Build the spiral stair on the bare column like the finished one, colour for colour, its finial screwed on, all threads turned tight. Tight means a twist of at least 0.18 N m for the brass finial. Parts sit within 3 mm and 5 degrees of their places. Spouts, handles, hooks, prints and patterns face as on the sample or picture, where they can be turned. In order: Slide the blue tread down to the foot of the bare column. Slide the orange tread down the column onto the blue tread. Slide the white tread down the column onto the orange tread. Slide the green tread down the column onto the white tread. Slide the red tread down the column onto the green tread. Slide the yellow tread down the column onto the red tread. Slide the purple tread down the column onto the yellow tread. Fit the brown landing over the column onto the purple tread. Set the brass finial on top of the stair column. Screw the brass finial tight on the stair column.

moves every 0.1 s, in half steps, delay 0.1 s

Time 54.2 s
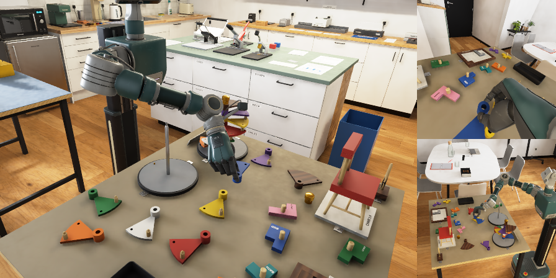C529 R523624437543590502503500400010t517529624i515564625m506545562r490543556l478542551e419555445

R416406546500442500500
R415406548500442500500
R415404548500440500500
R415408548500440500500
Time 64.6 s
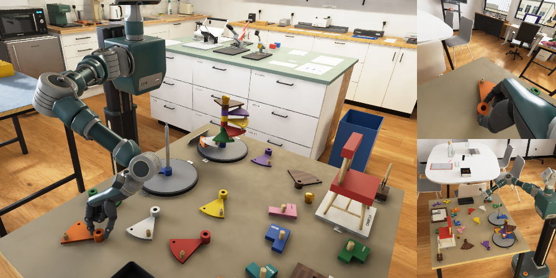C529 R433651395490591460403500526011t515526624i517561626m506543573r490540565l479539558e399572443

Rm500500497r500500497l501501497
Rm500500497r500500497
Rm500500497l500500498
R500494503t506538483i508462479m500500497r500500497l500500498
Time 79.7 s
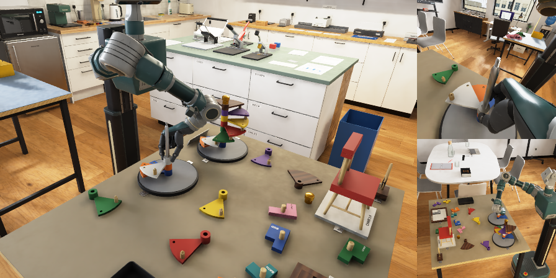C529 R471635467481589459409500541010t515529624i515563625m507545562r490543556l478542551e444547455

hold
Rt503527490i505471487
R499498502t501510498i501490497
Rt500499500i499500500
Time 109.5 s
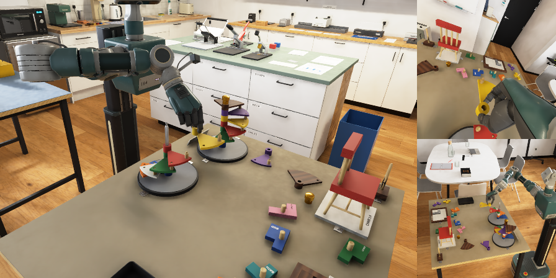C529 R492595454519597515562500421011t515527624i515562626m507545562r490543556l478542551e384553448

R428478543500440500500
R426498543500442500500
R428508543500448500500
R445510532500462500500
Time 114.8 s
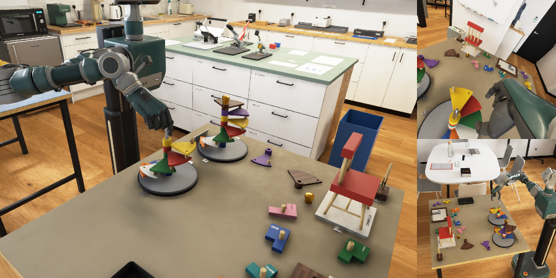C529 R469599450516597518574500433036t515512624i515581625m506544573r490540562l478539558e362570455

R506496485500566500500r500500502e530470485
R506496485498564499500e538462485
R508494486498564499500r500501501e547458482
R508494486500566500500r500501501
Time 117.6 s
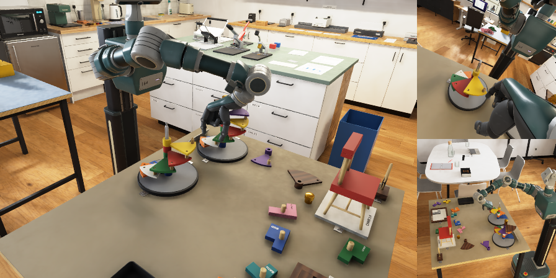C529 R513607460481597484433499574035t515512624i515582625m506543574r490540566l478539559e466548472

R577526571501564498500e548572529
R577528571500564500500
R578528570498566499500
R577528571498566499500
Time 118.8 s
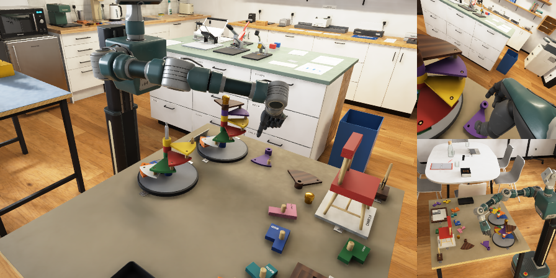C529 R561625504479597516560500580035t515512624i515582625m506543574r490540566l478539559e478566482

R536562533500562497500
R524568522497556498500
R511558512497542498500
R501540506500528497500
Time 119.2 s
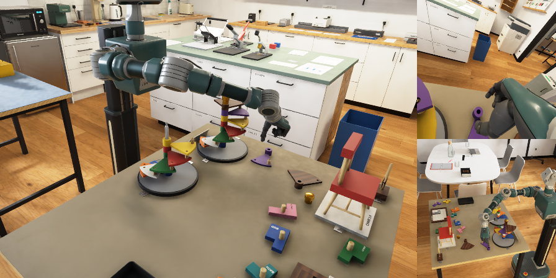C529 R568638511487597523588501548035t515512624i515582625m506543574r490540566l478539559e477566480

R497518500500514497500
R497506500
hold
hold
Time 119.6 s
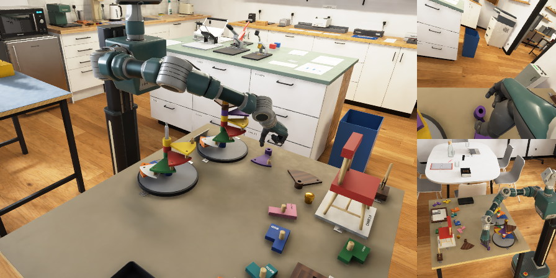C529 R569642511490597524592500540035t515512624i515582625m506543574r490540566l478539559e476566479

R499516502t500505500i500495500
R502532501
R502542501t500505500i500495500
R500536503t500504500i500495500
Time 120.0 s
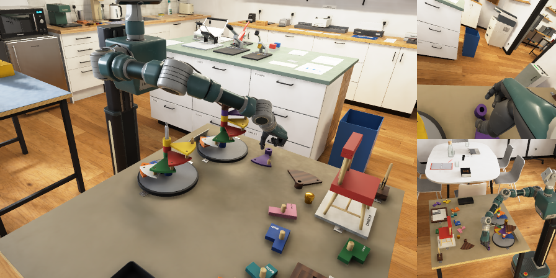C529 R569647511490597524592500540029t515516624i515577625m506543574r490540566l478539559e477570480

R499522502t500504500i500495500
R498508503i500495500
Rt499504500i499495500
Ri499495500
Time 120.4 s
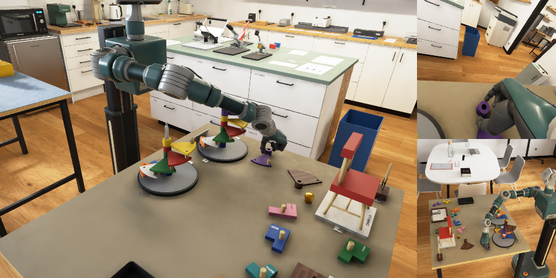C529 R569650511490597523592500540021t515520624i515571626m506543574r490540566l478539559e477572480

Rt500504500i500494500
Rt500504500i500494500
Rt500504500i500494500
Rt500504500i500499499
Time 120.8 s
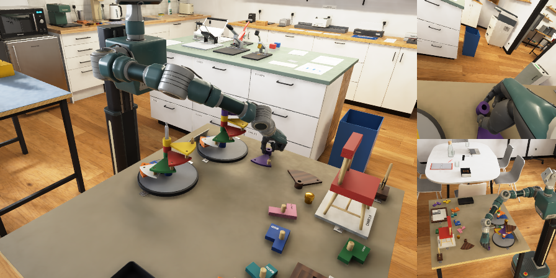C529 R569650511490597523592500540014t515525624i515565626m506543574r490540566l478539559e477572480

Rt501500500i500497499
Rt501514496i502484495m500500499r500500499
Rt502528490i505471488m500500497r500500497l501501498
Rt504538484i507464481m500500497
Rm500500497r500500497l501501497
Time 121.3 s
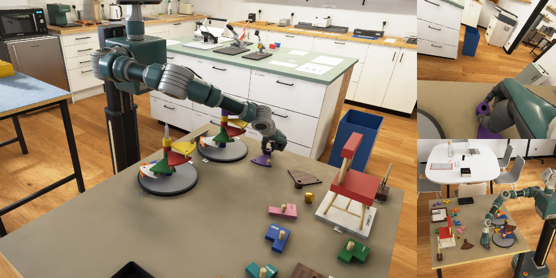C529 R569650511490597523592500540010t514527624i517562625m506543571r490540563l479540557e477572480

Ri506464481m500500497r500500497
R499498502m500500497r500500497l500500498
Rt506536484m500500497r500500497l500500498
hold
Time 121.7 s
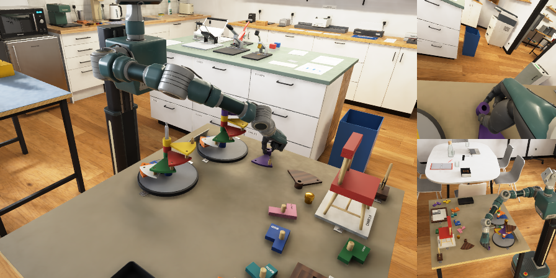C529 R569650510490597523592500540010t514527624i515562625m506543568r490540560l479540555e477572480

Rm500500497r500501497l500501498
hold
Rm500500497l500501498
Rm500501498r499501499l500501498
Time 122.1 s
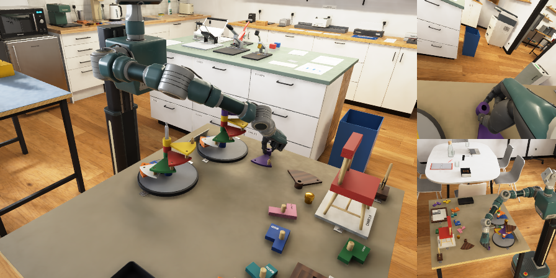C529 R569650511490597523592500540010t515527624i515562625m506544564r490541557l478541552e477572480

R499496502
R499480502
R499456502499498502500m500501499r500501499
R498424503497484500500
R496400502500466500500
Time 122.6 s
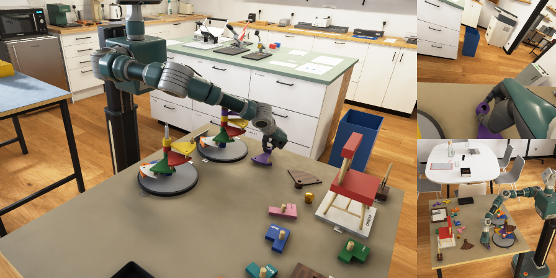C529 R569646510490597523591500540011t515527624i515562625m507545563r490542556l478542551e477569480

R491388499500450500500
R481390496500442500500e521500529
R461402490500438500500e515508520
R439420479502438501500e505506506
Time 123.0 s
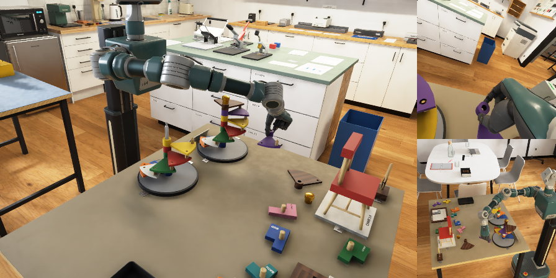C529 R567622509483597518571499571011t515527624i515562625m507545563r490542556l478542551e479565483

R415436467500436503500e488494486
R400446461499436502500
R392454458500436500500
R391456457502436501500
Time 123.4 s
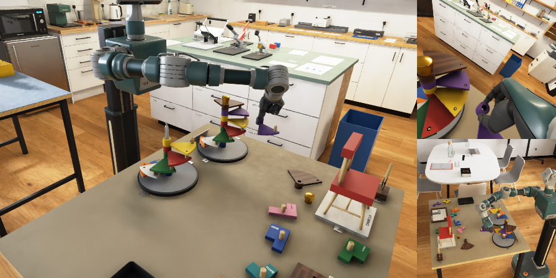C529 R550609502478597508533499594011t515527624i515562625m507545563r490542556l478542551e473561476

R392456458500436503500e464470465
R391456460499436502500e459464464
R390456462499436502500
R390456459500436503500
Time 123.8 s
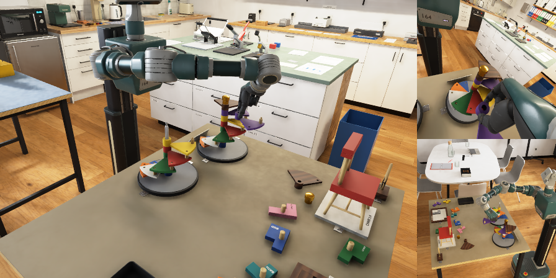C529 R528600492477597498488499599011t515527624i515562625m507545563r490542556l478542551e463554467

R391456457500436503500e450466467
R391458457499436502500e441446473
R390466459499438502500e433430480
R387478459499438502500e427428485
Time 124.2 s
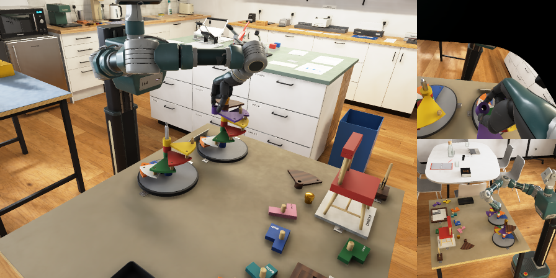C529 R506592482481597488446500584011t515527624i515562625m507545563r490542556l478542551e450543460

R385494458500436503500e420440485
R386506456500436503500e417456483
R392512458499442502500e418470481
R404512462499448502500e421480483
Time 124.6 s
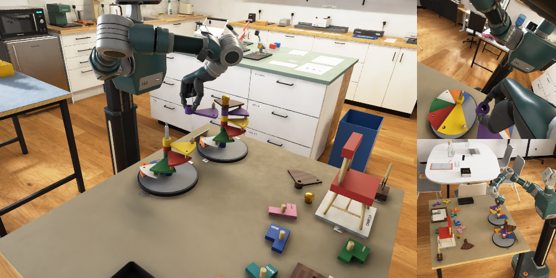C529 R483591472487597481415499553011t515527624i515562625m507545563r490542556l478542551e432533457

R428510474499462502500e440490487
R454506485499476502500e461496492
R479504495499488502500
hold
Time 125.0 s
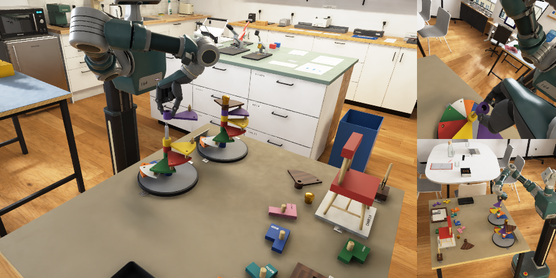C529 R470593467493597478405500531011t515527624i515562625m507545563r490542556l478542551e423531455

hold
hold
R499508504
R501518506
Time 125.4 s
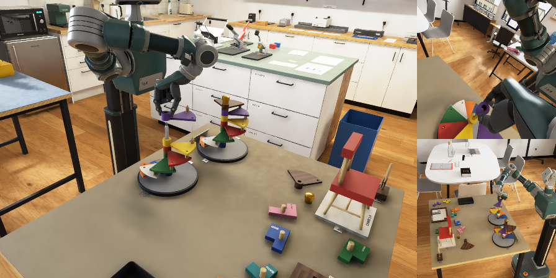C529 R470593467492597478405499530011t515527624i515562625m507545563r490542556l478542551e423532455

R502528504
R500532503
R500540503
R498544503
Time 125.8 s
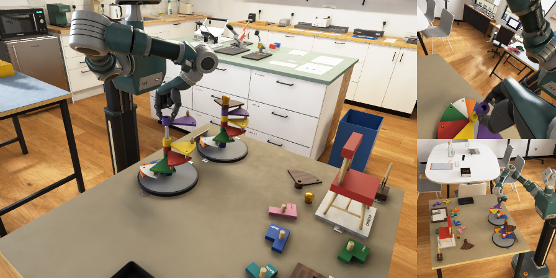C529 R470599467492597477405499530011t515527624i515562625m507545563r490542556l478542551e425535454

R499542504
R499534504
R499520504
hold
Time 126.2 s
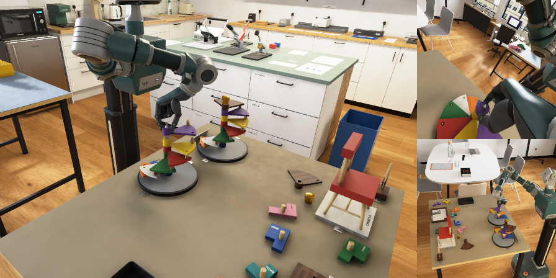C529 R470608467492597478405499530011t516527624i515562625m507545563r490542556l478542551e426538452

hold
hold
R498500503500496500500
R498504503500494500500
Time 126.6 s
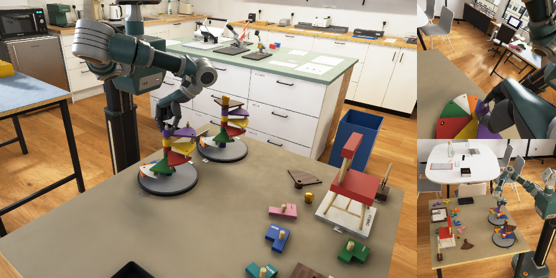C529 R470608467492597478405499530011t516527624i515562625m507545563r490542556l478542551e426538452

R499510504
R499512504t505537483i507465482r500501500
R500510503e504500501
R500506503
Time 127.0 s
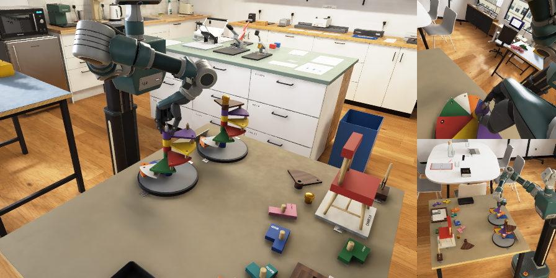C529 R470610467493597478404499528011t516527624i516562625m507545562r490543556l478542551e427539452

hold
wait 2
Rt502519494i503481493
R498498503t500499500i500499500
Ri500501500
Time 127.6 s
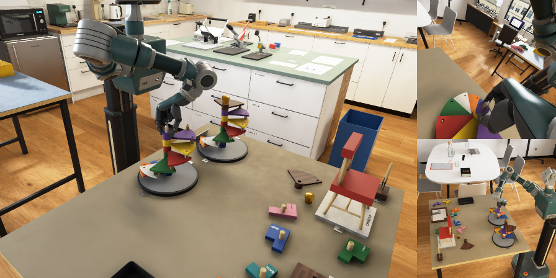C529 R470611467492597478404499528013t516526624i515563625m507545562r490543556l478542551e427538452

R500496503t500499500i500502500
R501484506t500500499i500502500
R502468514t500499500i500502500
R510442539t500493500i500509500m500499504r500498503l500499503
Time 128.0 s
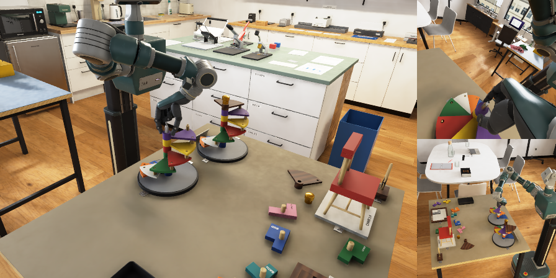C529 R470608468493597478404499528016t516524624i515566626m507545562r490543556l478542551e427537453

R517424559500496500500t500489501i500514500m500498507r500497504
R516416553500478500500t499489500i499514500m500498507r500498507l501498506e516448533
R514424529500458500500t499493500i500508500m500500506l500499503e507436542
R513446492500444500500m500500505r500500504l500500503e496438541
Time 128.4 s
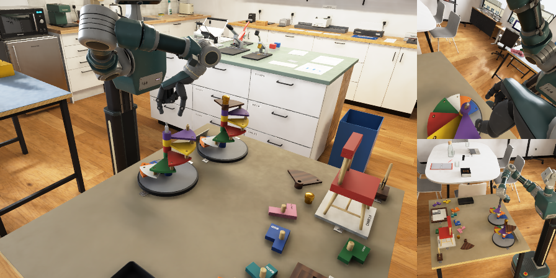C529 R474592476496597477401499513034t515513624i515581626m507543571r490540563l478540556e429526460

R515468462500438500500l500500502e485454531
R518482444500434500500r500500502e477472515
R519486438500432500500e470492498
R519488438497432500500l501500501
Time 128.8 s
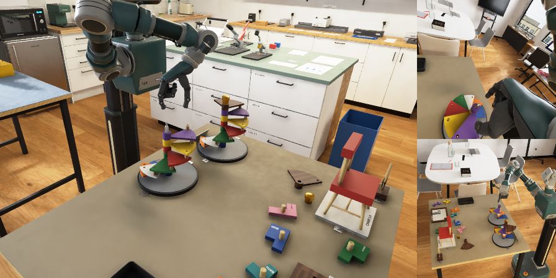C529 R478587466507597478405500468036t515511624i515581626m507543574r490540565l478540558e425520463

R519488438498434499500
R521488439498434499500
R519488442498438499500l500499501
R514490456498452499500
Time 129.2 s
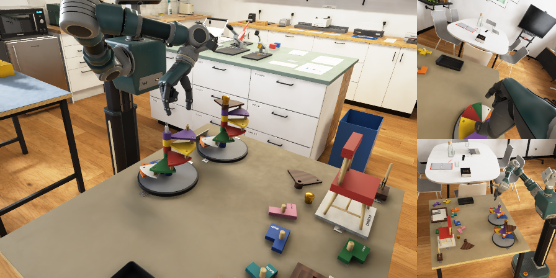C529 R482585453517597484430500429036t515511624i515581626m507543574r490540566l479539559e415523459

R510494473498468499500
R506498487500484500500
R504498498500494500500
hold
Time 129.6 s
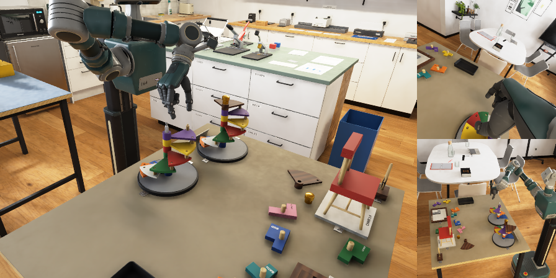C529 R484584449519597487441500419036t515511624i515581626m507543574r490540566l479539560e411525457

hold
B500500501
B501503509
B504508523
B506514540
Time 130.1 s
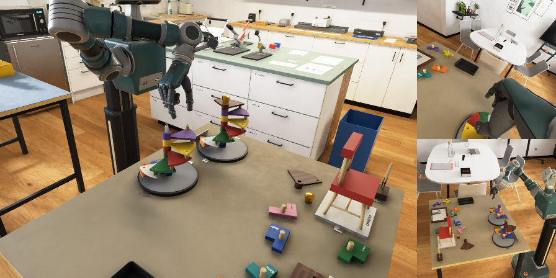C529 R486584450519597487442501418036t515511624i515581626m507543574r490540566l479539560e415525457

R505500506 B508519555
B509522566
B510524572
B510525573
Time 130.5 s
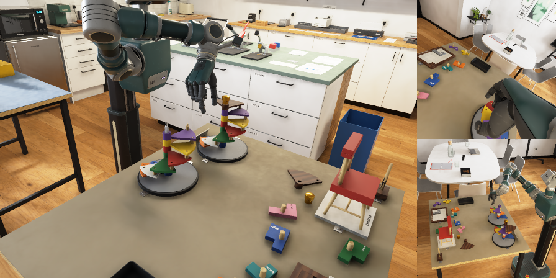C529 R512584467521597490456500410036t515511624i515581626m507543574r490540566l479539560e443525464

B509524570
B508521562
B507517551
B505512536
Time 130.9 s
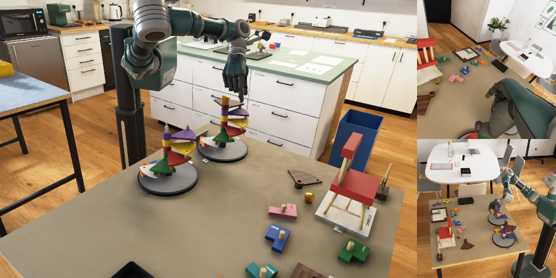C529 R538584493522597494474500403036t515511624i515581626m507543574r490540566l479539560e469525475

B502506519
hold
hold
hold
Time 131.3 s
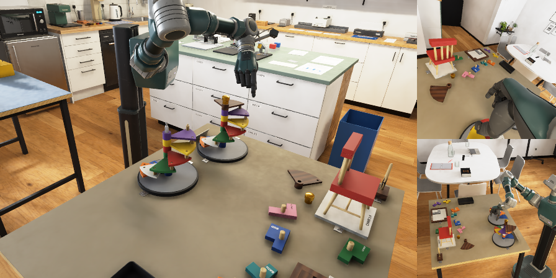C529 R544584500523597495479500402036t515511624i515581626m507543574r490540566l479539560e473525477

hold
hold
hold
hold
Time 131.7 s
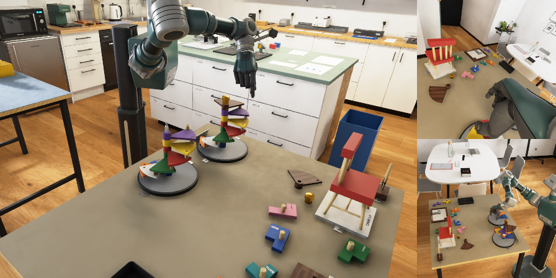C529 R544584500523597495479500402036t515511624i515581626m507543574r490540566l479539560e474525478

hold
R508510493499496498500
R518524480499492498500
R537544460500486496500
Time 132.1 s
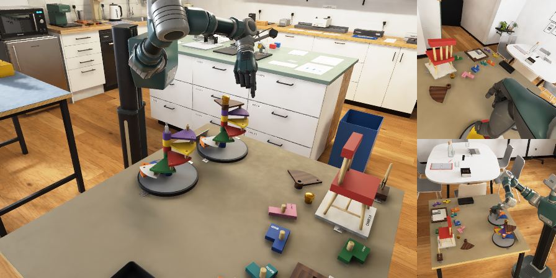C529 R545585499523597495481500402036t515511624i515581626m507543574r490540566l479539560e474527476

R550560443499480494500
R560572432499476491500e498564462
R563576430499476491500e499584456
R564578427498476489500e499586459
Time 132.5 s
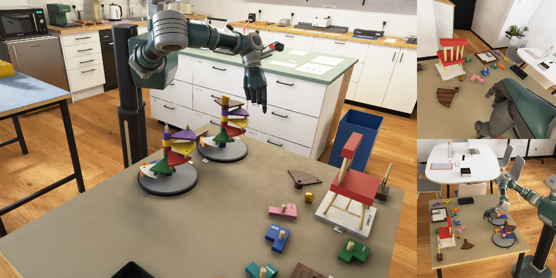C529 R556598487528596500495501400036t515511624i515581626m507543574r490540566l479539560e475539470

R564576427498474489500e498574469
R564576427500474488500e496572474
R564576427501474490500e500566481
R562580428501474490500e507558489
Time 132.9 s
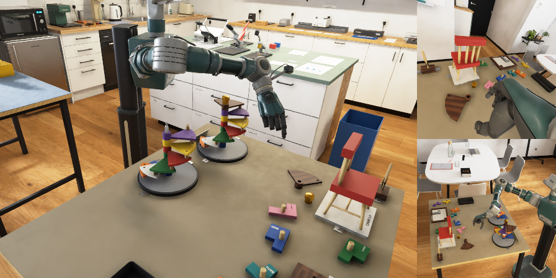C529 R570614472533594505512501401036t515511624i515581626m507543574r490540566l479539560e475554464

R558584433501474490500e514548496
R550592443501474490500
R539590456501474490500
R523574472501480490500
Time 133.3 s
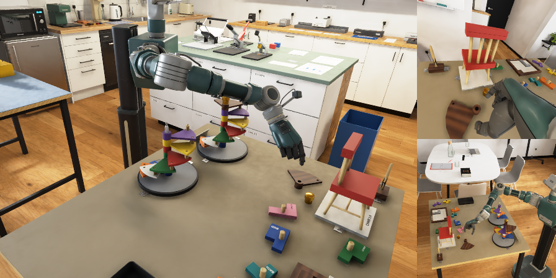C529 R582633459537592513531502405036t515511624i515581626m507543574r490540566l479539560e478563464

R510550489500488493500
R502522499
R499506503
hold
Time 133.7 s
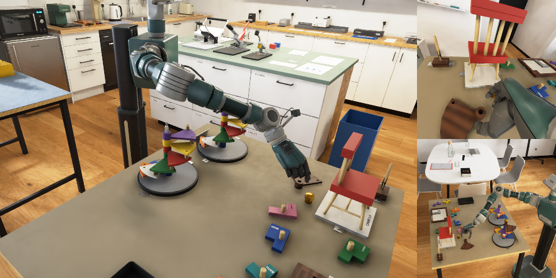C529 R584642457539590517538501407036t515511624i515581626m507543574r490540566l479539560e478567464

hold
R500514504t500503500i500497500
R502532503502500499500t500505500i500495500
R502542503t500505500
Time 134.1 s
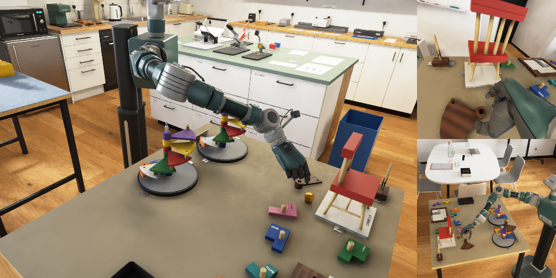C529 R585645457539590517538501407032t515514624i515579626m507543574r490540566l479539560e479568464

R502536503t500504500i500495500
R499522503t500504500i500495500
Rt500504500i500494500
Rt500504500i500494500
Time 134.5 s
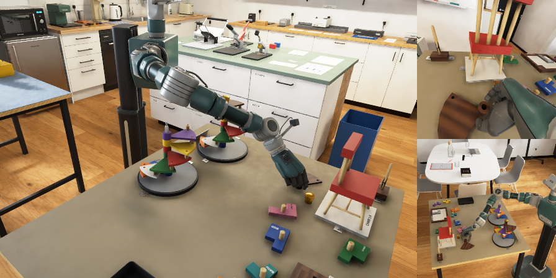C529 R585650457540590518538502407024t515519624i515572626m507543574r490540566l479539560e481571465

Rt500504500i500494500
Rt500504500i500494500
Rt500504500i500494500
Rt500504500i500494500
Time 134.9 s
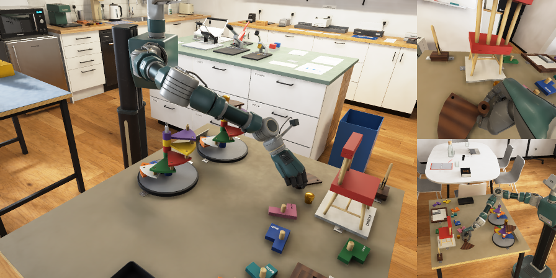C529 R585650457540590518538501407016t515524624i515565626m507543574r490540566l479539560e481571465

Rt500504500i500499499
Rt499500500i500497499
Rt501514497i503483495m500500499r500500499l500501499
Rt502528491i505470488m500500497r500500497l501500497
Rt504538483i507463480l501500497
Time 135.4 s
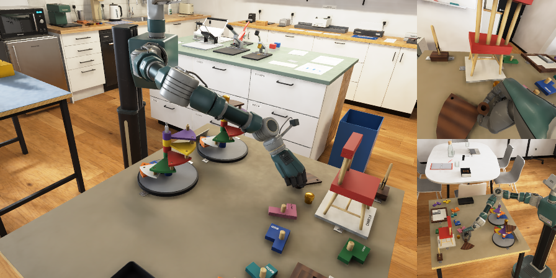C529 R585650457540590518538502407012t515525624i516561625m507543573r490540565l479539558e481571465

Ri506465481m500500497r500500497l501501497
Rt505539483i507464480m500500497r500500497l501500497
Rm500500497r500500497l500500498
Rm500500497r500500497l500500498
